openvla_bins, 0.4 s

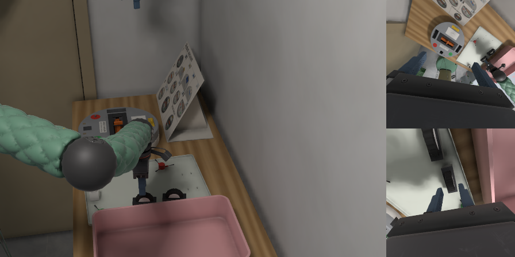R -164 191 1754, 0 86 51, 4 51 -86, 38. L -226 -456 1922, 0 86 51, 50 44 -75, 110. Camera 1921, 0 -86 -50

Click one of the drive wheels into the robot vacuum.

129 132 131 128 128 128 87 128 128 128 128 128 128 255
